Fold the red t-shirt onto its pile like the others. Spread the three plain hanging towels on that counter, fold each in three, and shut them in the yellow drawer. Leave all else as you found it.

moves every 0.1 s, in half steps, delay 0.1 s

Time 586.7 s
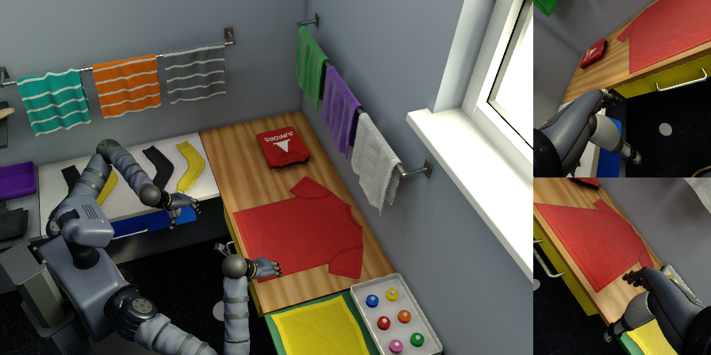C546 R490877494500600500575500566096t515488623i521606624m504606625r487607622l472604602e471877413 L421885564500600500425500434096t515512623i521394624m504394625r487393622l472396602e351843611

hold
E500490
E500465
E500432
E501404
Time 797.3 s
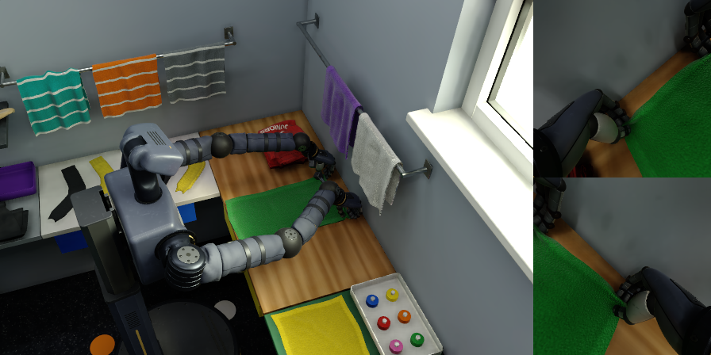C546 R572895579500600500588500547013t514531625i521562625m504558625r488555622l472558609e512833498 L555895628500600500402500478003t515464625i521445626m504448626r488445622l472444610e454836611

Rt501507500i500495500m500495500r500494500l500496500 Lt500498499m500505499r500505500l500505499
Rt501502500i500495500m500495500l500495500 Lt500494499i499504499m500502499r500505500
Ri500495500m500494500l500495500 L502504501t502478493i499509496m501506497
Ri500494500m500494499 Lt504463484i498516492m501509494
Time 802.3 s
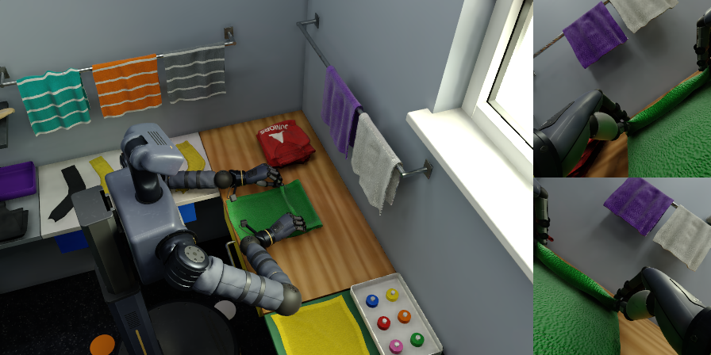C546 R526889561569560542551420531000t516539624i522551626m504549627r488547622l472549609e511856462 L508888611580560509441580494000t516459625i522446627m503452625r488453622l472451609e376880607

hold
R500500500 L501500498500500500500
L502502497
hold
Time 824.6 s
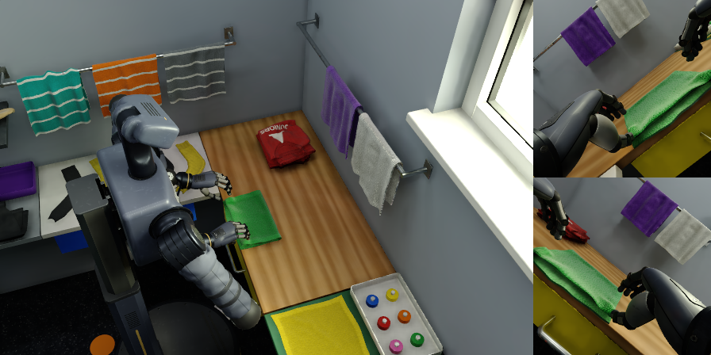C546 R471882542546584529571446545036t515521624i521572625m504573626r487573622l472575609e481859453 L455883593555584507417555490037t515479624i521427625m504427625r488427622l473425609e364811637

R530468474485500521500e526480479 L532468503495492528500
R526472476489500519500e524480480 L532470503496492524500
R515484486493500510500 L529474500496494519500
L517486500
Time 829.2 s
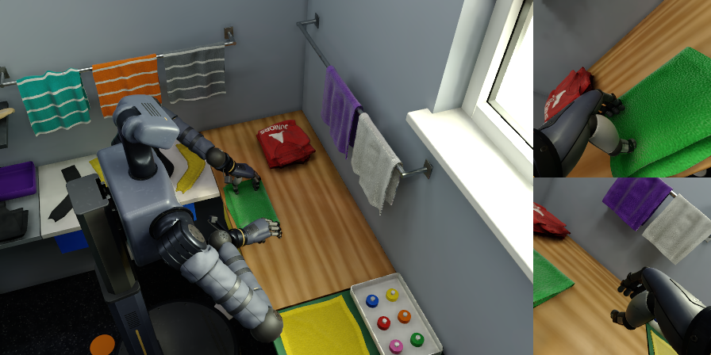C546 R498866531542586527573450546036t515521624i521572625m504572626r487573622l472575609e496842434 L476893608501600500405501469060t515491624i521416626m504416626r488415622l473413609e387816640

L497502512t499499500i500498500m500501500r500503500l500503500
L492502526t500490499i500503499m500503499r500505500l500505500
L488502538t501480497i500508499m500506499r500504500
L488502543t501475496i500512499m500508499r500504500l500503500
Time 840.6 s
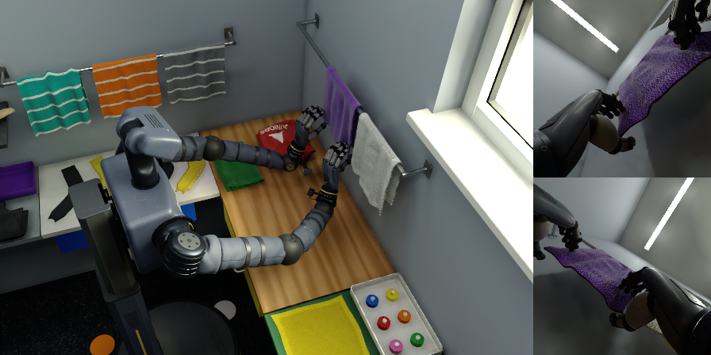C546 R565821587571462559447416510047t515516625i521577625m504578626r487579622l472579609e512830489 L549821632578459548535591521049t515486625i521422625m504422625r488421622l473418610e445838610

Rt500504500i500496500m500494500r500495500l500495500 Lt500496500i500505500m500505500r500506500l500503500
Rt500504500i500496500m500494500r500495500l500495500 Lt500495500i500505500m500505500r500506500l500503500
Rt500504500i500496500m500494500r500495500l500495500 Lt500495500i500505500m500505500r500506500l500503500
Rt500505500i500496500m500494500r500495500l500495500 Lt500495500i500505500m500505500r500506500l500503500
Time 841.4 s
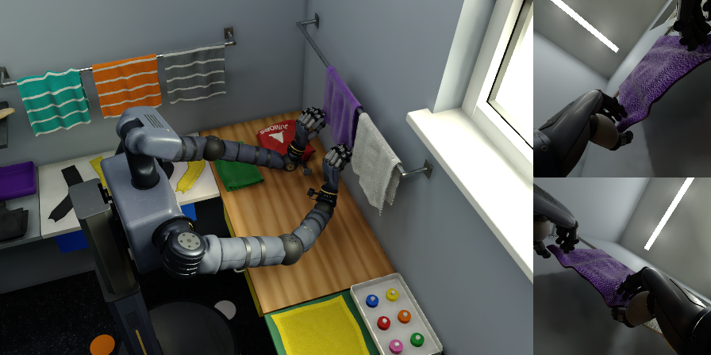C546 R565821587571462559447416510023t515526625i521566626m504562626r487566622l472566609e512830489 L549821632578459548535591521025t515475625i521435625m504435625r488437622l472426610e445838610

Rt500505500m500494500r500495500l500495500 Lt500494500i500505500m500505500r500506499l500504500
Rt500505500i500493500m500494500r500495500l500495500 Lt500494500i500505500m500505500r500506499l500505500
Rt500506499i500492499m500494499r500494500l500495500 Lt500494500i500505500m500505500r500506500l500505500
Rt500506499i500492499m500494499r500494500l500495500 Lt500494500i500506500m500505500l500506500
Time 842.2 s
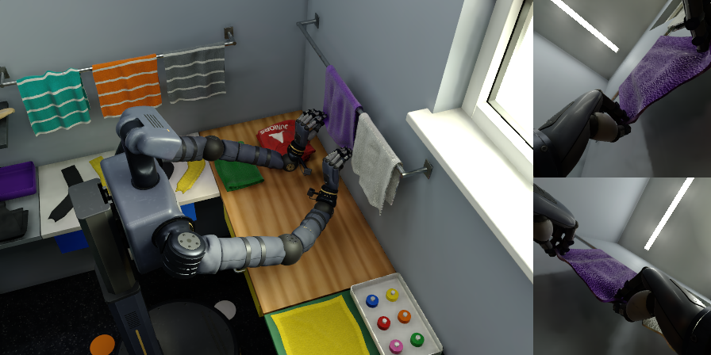C546 R565821587571462559447416510001t515535625i522552626m504549626r487551622l472553609e512830489 L549821632578459548535591521003t515464626i521446626m504446626r488451622l472439610e445838610

Rt502526490i498486494m501492495 Lt501488496i499506498m500504498l501509499
R500500500t505539480i497478490m502488493 Lt503472488i498514494m501509495l501508499
Rt506543477i496476488m502487493 Lt505458479i497522490m501512493
Lt506455475i498524488m502514492l500502500
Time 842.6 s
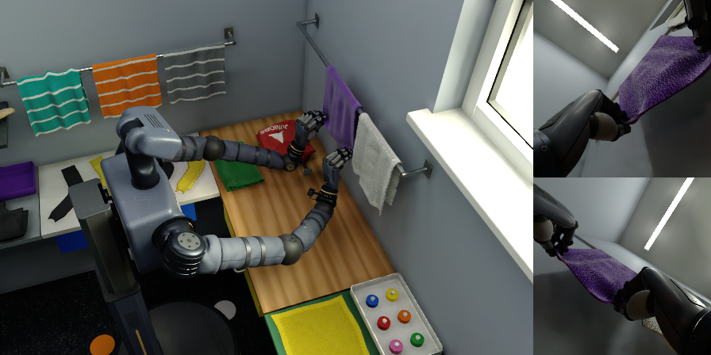C546 R565821587571462559447416510000t514538625i522550626m503548626r487547622l472549609e512830489 L549821632578459548535591521000t515463626i521448626m503447626r488453622l472449609e445838610

Rt507540477 Lm502513493
Rt507540477m502487492
Rt507541477i496476487
hold
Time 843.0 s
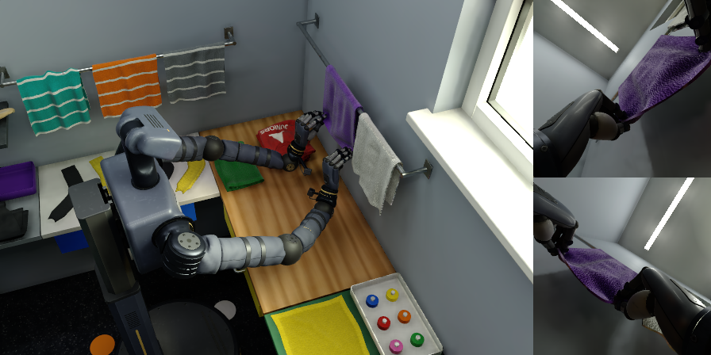C546 R565821587571462559447416510000t514539624i522550626m504549626r487547622l472549609e512830489 L549821632578459548535591521000t515460625i521447626m502450625r488453622l472451609e445838610

Li498525488
hold
hold
hold
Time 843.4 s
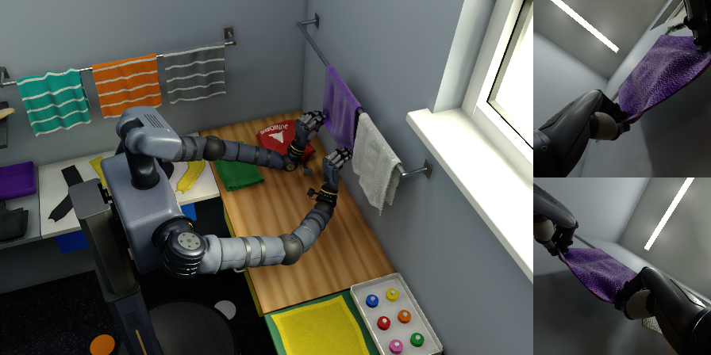C546 R565821587571462559447416510000t514540624i522550626m505549626r487547622l472549609e512830489 L549821632578459548535591521000t515460625i521447626m502450625r488453622l472451609e445838610

R492496497501500503500 L493496500499500502500
R483492493500502507500 L484492499498502506500
R475488490499502509500 L476486496497504508500
R471482490500502507500 L473482494495504507500
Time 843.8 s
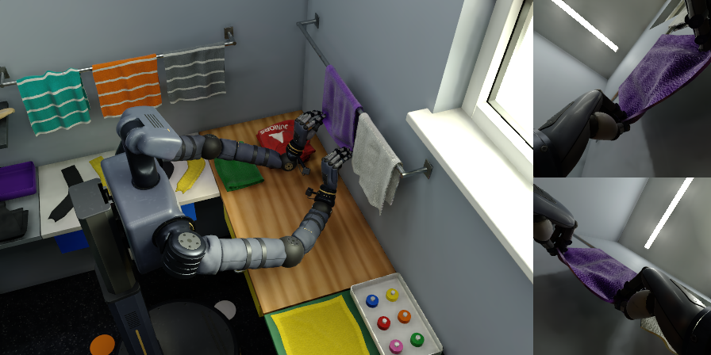C546 R564820586573464559450414510000t514540624i522550626m505549626r487547622l472549609e513830486 L548820632579461548533592520000t515460625i521447626m502450625r488453622l472451609e442839613

R469478489500502510500e514492466 L470478491495504507500
R467476487499502512500 L467476492497504508500
R463470487499502512500 L464468492496506509500
R459464486499504512500 L461464490495506511500
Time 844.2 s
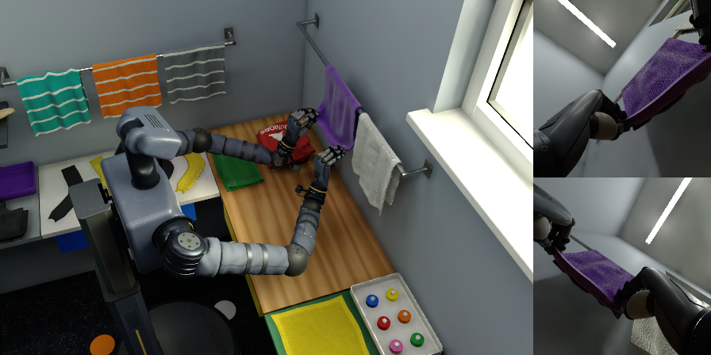C546 R557816584576470557457411511000t514540624i522550626m505549626r487547622l472549609e516829478 L541816630582468546528595516000t515460625i521447626m502450625r488453622l472451609e431839622

R454460486499504512500 L455460488495506511500
R452456484499504512500 L453456487495506511500e444478539
R454452483500504514500 L453450487495508511500e444470539
R454448483500502517500 L453446487494510513500
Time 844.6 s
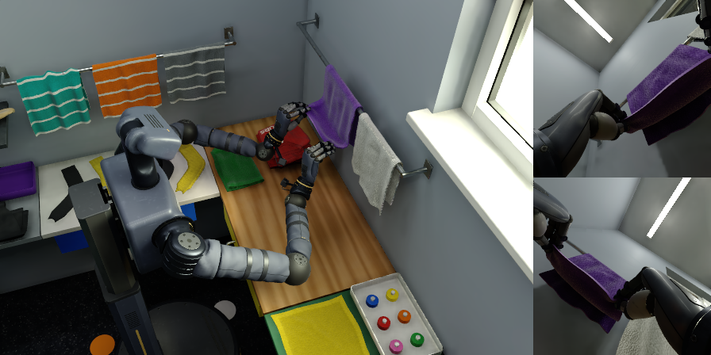C546 R548808580581478555466407513000t514540624i522550626m505549626r487547622l472549609e517829470 L532808628587477544520597511000t515460625i521447626m502450625r488453622l472451609e418835631

R454442483502502518500e504492491 L453442487494512515500
R451438483502504518500e504488501 L451438486494512515500
R452436484500504517500e505484506 L452436489494510513500
R456438487500504517500 L455436488494510513500
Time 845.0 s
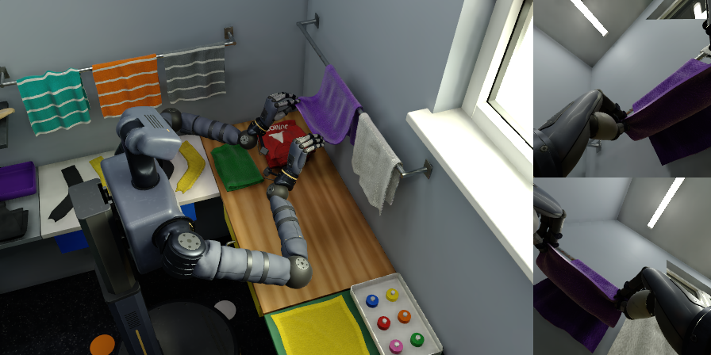C546 R537795576584489553480403513000t514540624i522550626m505549626r487547622l472549609e518827468 L521795624592489537509599505000t515460625i521447626m502450625r488453622l472451609e405827639

R461440486500504514500 L460438487497510512500
R463442487501502513500 L462442488498508511500
R466448489502502511500 L465450491496506509500
R474458492500502510500e504478522 L471458492497506508500
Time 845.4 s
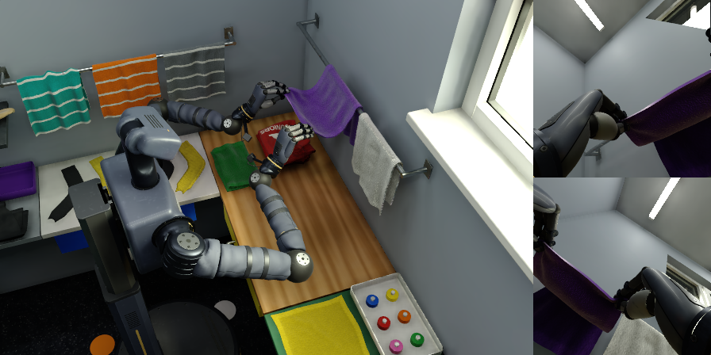C546 R528782573586500551492401513000t514540624i522550626m505550626r487547622l472549609e519824471 L512782621595499531500600501000t515460625i521447626m502450625r488453622l472451609e395818643

R486476495 L483474496
R497492498
hold
hold
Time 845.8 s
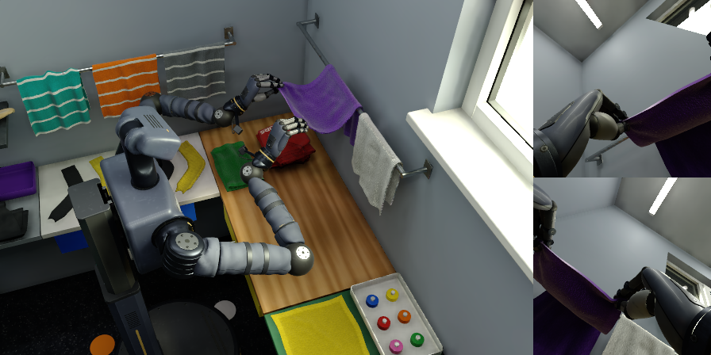C546 R524777572586503551496401513000t514540624i522550626m505550626r487547622l472549609e519821474 L508776620596503529497600500000t515460625i521447626m502450625r488453622l472451609e391814644

hold
R498500499
L500500500
L500500500499500502500 B498500500
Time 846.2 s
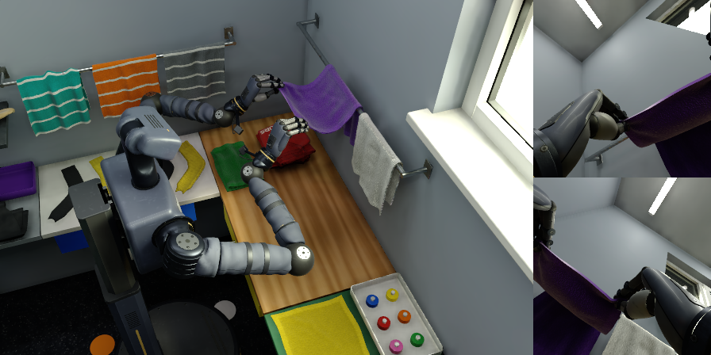C546 R524777572586503551496401513000t514540624i522550626m505550626r487547622l472549609e519821474 L508777620596503529497600500000t515460625i521447626m502450625r488453622l472451609e391814644

B490500500
L498498499 B477500500
B463500500
B452500500
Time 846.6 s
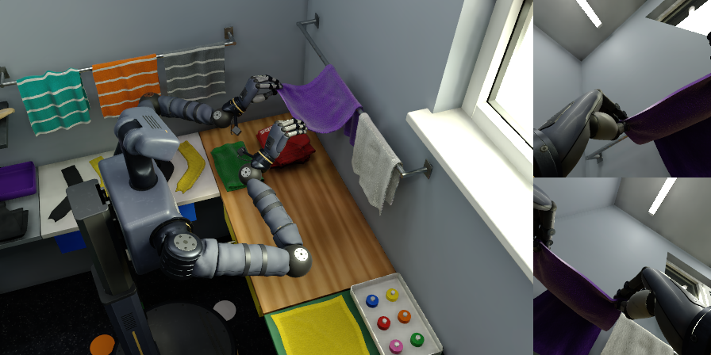C546 R522778571586504551497401514000t514540624i522550626m505550626r487547622l472549609e515821472 L506778619596504529496600499000t515460625i521447626m502450625r488453622l472451609e387814642

B445500501
B442500501
B444500500
B450500500
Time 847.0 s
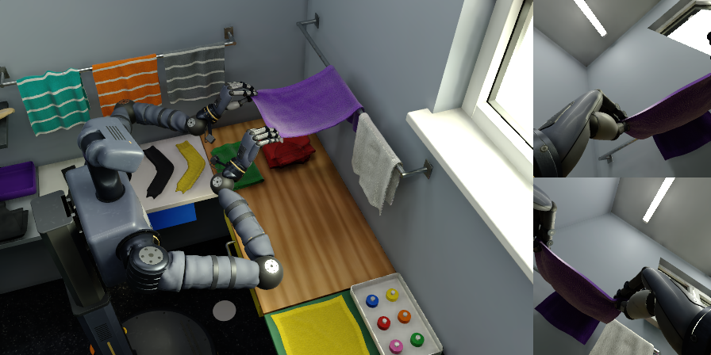C546 R499777560586503551496401513000t514540624i522550626m505550626r487547622l472549609e494821462 L483776608596503529497600500000t515460625i521447626m502450625r488453622l472451609e366814631

B459500500
B471500500
B485500500
hold
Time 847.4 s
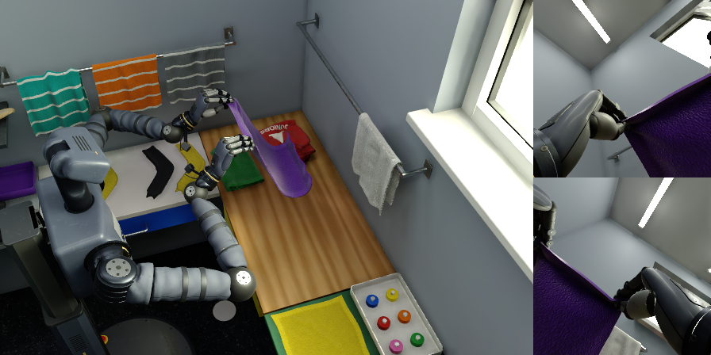C546 R481776551586503551496401513000t514540624i522550626m505550626r487547622l472549609e477821454 L465776599596503529497600500000t515460625i521447626m502450625r488453622l472451609e349814623

hold
hold
hold
hold
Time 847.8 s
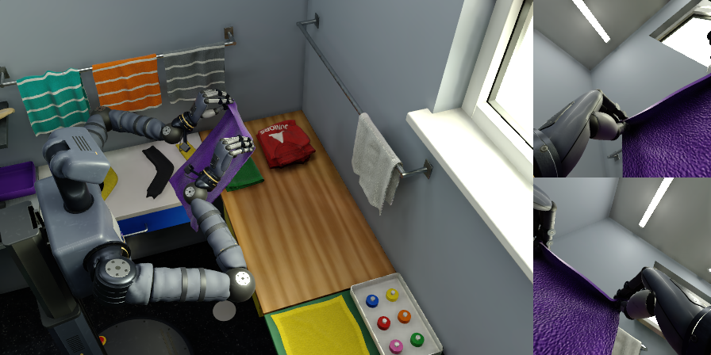C546 R482777552586504551496401513000t514540624i522550626m505550626r487547622l472549609e477821453 L466777600596504529496600499000t515460625i521447626m502450625r488453622l472451609e348814623

hold
hold
hold
hold
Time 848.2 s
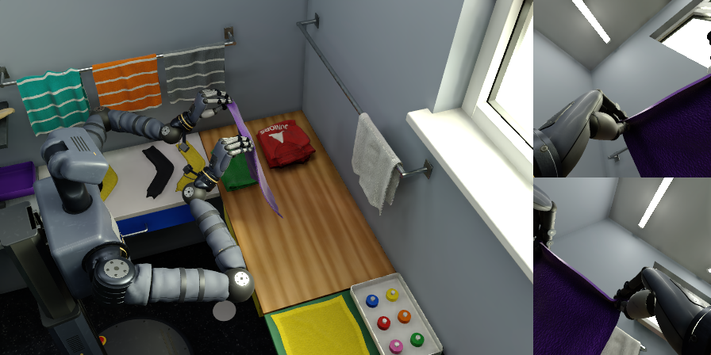C546 R482777551586503551496401513000t514540624i522550626m505550626r487547622l472549609e477821453 L466777599596504529496600500000t515460625i521447626m502450625r488453622l472451609e348814623

hold
hold
hold
hold
